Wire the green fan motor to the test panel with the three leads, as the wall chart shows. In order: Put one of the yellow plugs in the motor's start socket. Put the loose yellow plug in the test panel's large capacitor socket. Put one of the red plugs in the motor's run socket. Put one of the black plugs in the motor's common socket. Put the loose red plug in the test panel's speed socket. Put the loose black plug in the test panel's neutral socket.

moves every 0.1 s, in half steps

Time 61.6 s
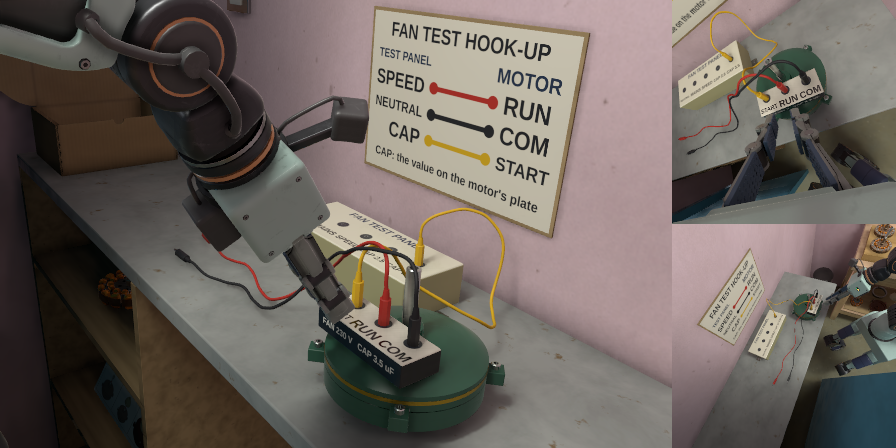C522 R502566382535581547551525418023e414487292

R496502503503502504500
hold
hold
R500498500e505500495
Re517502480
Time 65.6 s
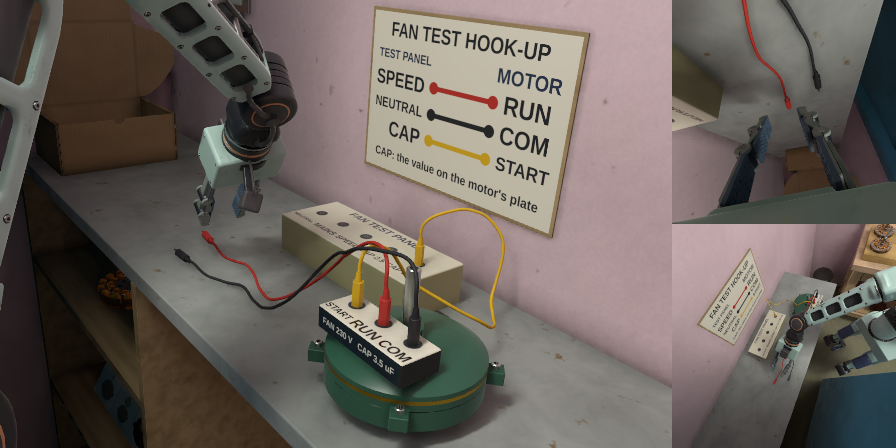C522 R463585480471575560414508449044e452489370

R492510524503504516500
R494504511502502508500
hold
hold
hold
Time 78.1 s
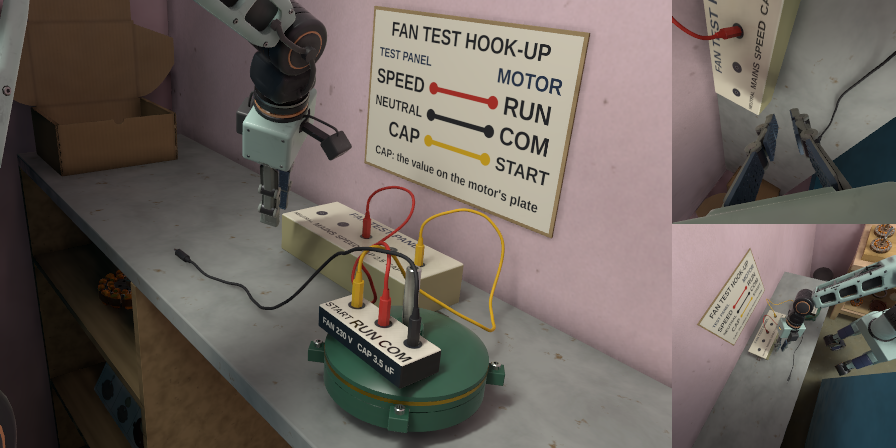C522 R483577465490586549470544416024e450483360

R462512501505510534500
R460512502502512532500
R460510504500512533500
R458512504500512531500
R460514504498512529500
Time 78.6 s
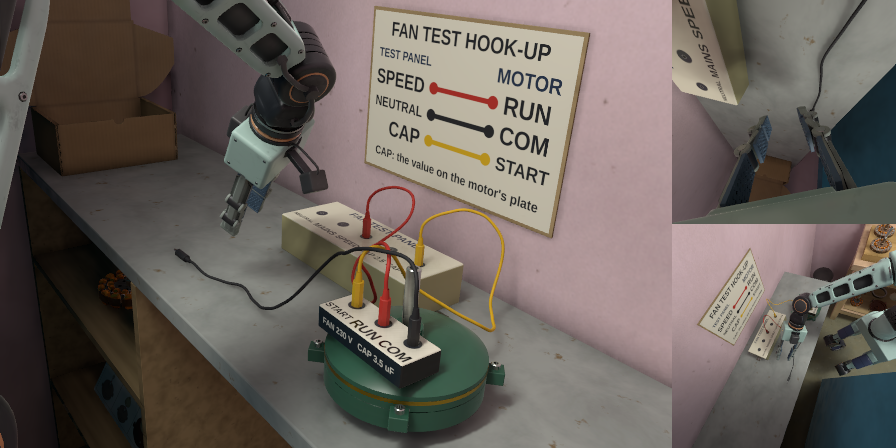C522 R472580466470579553449533421044e453484361

R462514503496512529500
R462514505493514528500
R462514505493516526500
R462516505491518526500
R469516506491518524500
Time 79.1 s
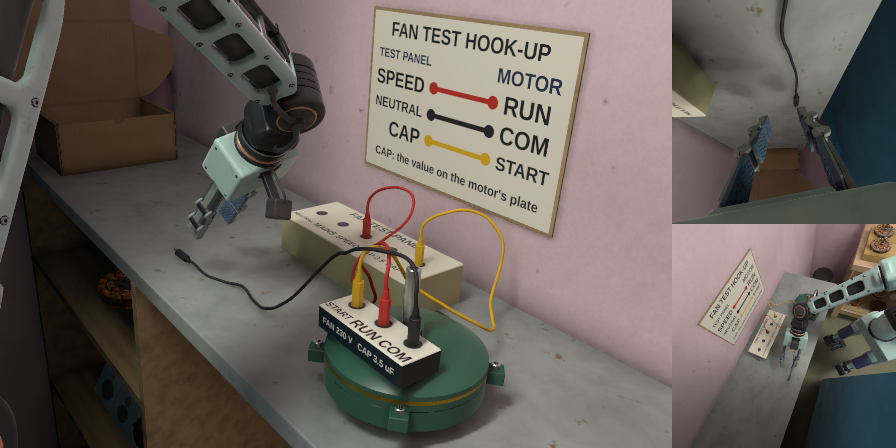C522 R461584467458574553431513428044e454486364

R473516505492518522500
R480512504495514515500
R488508502496508509500
R494504501497504505500
hold
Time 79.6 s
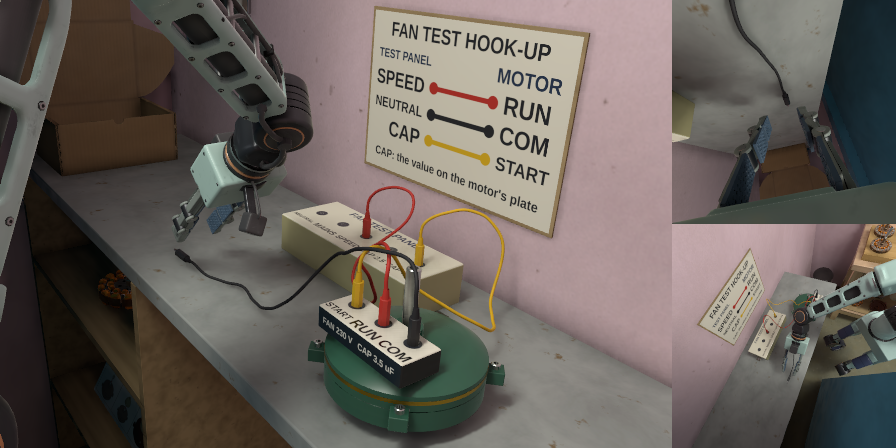C522 R457587468455571554423500436044e455487366

hold
R489518506500500500486
R478536514
R473544518
R478540514
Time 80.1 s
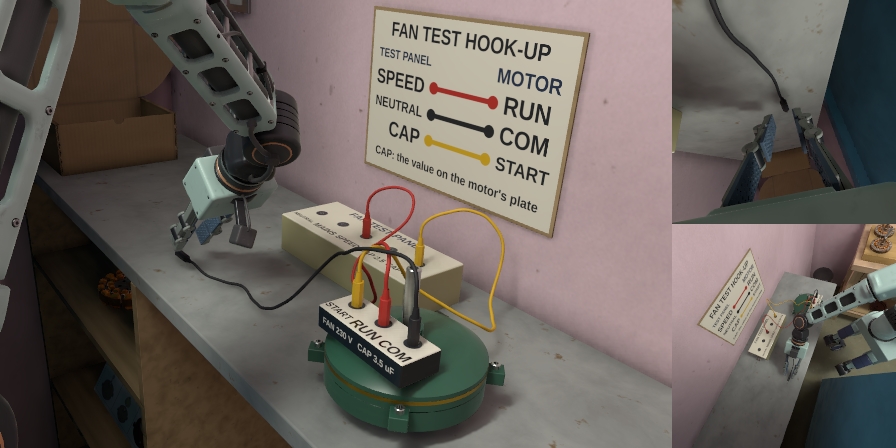C522 R453593470455571554423499436030e455489370

R485534509
R493528505
R496518503
R500510500
R500510500
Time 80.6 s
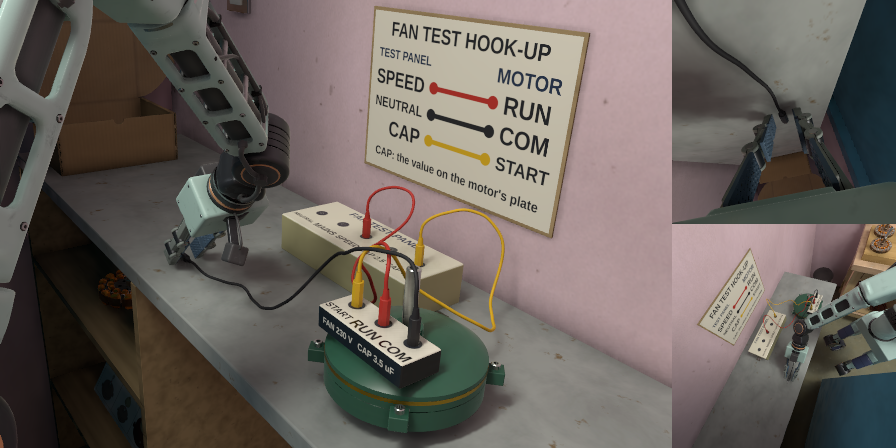C522 R451598471455571554423500436030e456491373

hold
hold
R500510500500500498490
R500510500500500498490
R500510502498500498490
R503510504500500498475
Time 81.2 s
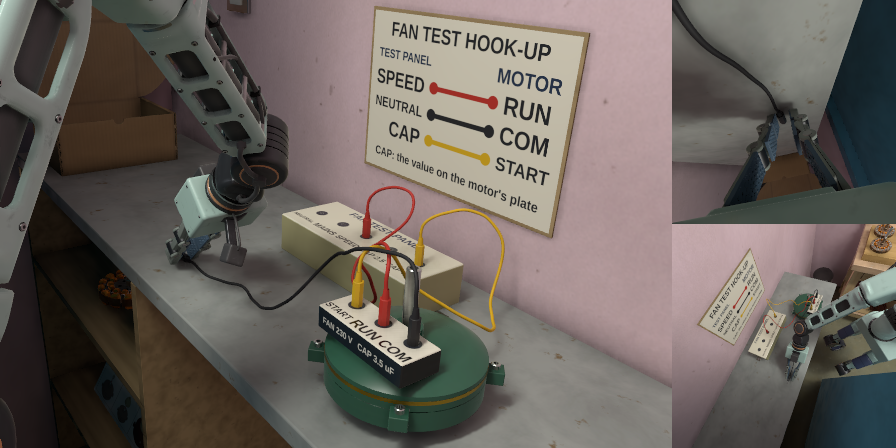C522 R450598471454570554423499436018e456491373

hold
hold
hold
hold
R507498503
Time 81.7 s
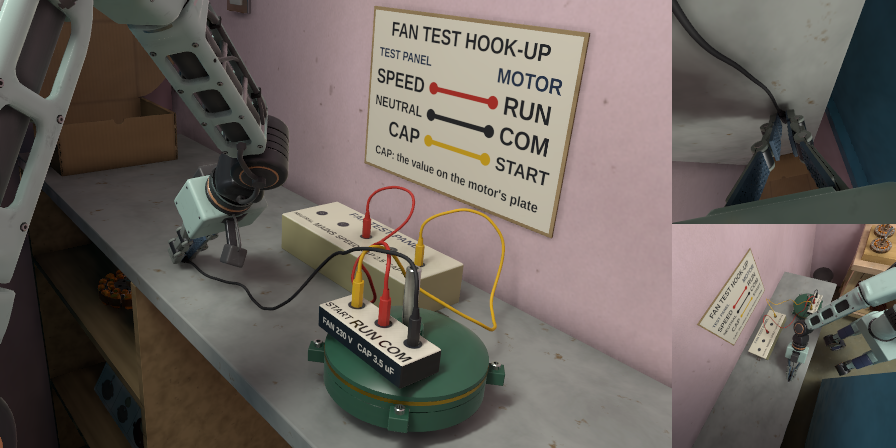C522 R450599471454570554424500436010e456491374

R509482502499498494500
R507470503500492488500
R507468503498486482500
R511476506500482478500
R516480507499480474500
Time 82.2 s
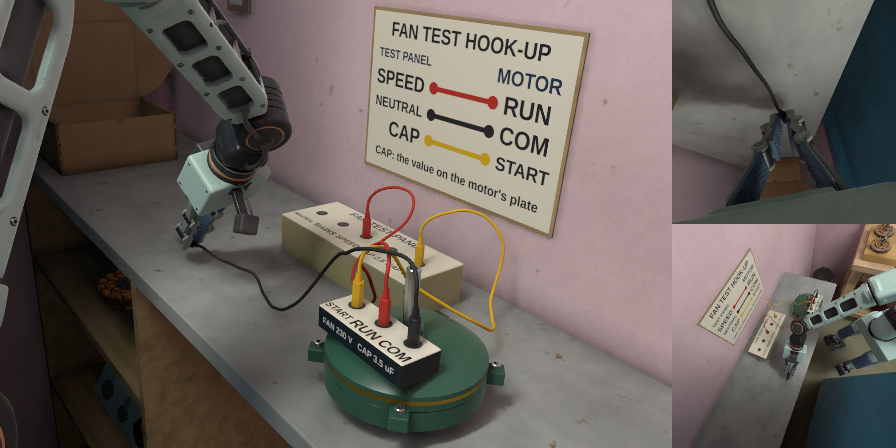C522 R453592473459577549432510428010e453489371

R517480505500478471500
R520478506500478471500
R520478506499480472500
R522478506499480472500
R522476506500478471500
